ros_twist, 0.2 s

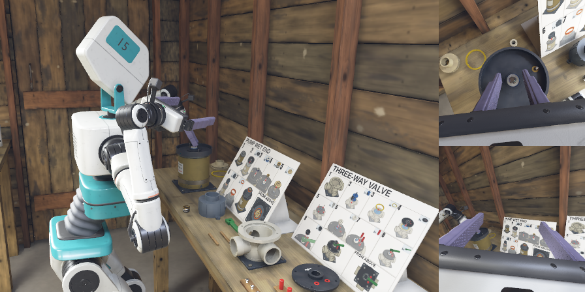R 250 -336 462, 82 56 -7, 51 -79 -33, 128. L 473 224 214, 43 -18 -89, -39 -92 0, 48. Base. Camera -159 -1420 656, 40 88 -25, 91 -41 2

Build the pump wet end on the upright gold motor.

right_twist: {linear: {x: 0.000, y: 0.000, z: 0.000}, angular: {x: 0.00, y: 0.00, z: 0.00}}
right_gripper: {position: 0.128}
left_twist: {linear: {x: -0.031, y: -0.057, z: 0.171}, angular: {x: -0.03, y: 0.02, z: -0.16}}
left_gripper: {position: 0.048}
cmd_vel: {linear: {x: 0.000, y: 0.000}, angular: {z: 0.00}}
